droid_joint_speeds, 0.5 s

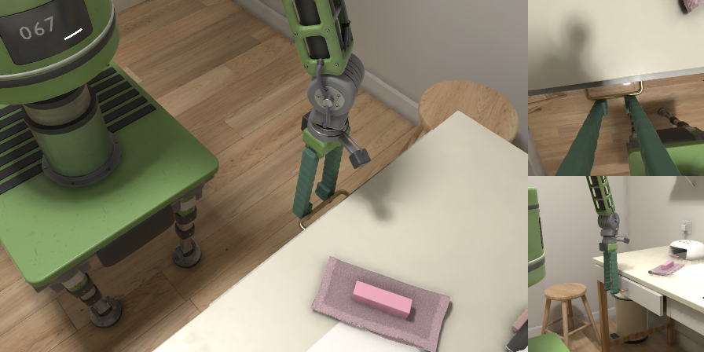R joints -28 82 78 0 22 28, 583 276 34, -2 -1 -100, 1 -100 1, 43. Torso joints 110. Camera 945 -190 856, -46 41 -79, 66 75 1

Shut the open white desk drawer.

[0.04, 0.06, -0.20, 0.00, 0.14, -0.04, 0.69, 0.000]
